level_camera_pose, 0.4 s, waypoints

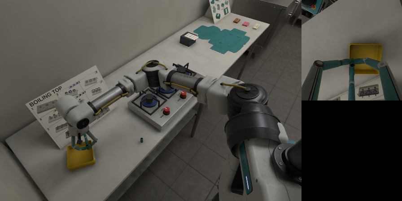R -302 828 457, 0 100 0, -98 0 19, 10, tips 0 -10 198, 10 7 199, -11 6 199. Base. Camera 946, 1 73 68, 100 -1 0
R425707364500600500402500519010t500500500i500500500m500500500 B500500500

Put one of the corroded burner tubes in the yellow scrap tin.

R414708367500600500409500541000t500508497i486493495m513494495
